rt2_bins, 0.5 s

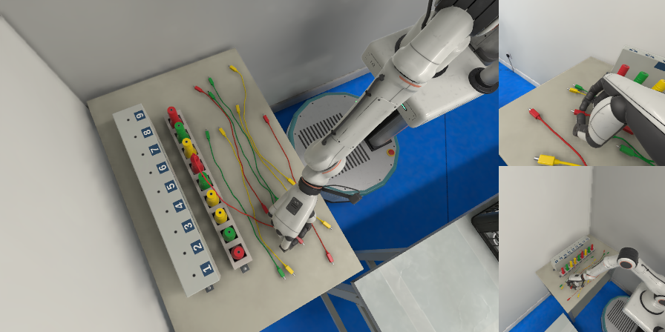R 638 318 10, -4 39 -92, 96 26 6, 0, tips 25 52 154, 27 79 156, 9 63 90, -14 59 80, -31 59 73. Base. Camera 849 273 891, -20 -25 -95, -89 45 7

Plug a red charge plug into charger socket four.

0 164 101 173 83 87 139 255 128 126 129 127 130 130 128 129 128 127 129 127 127 129 128 128 128 128
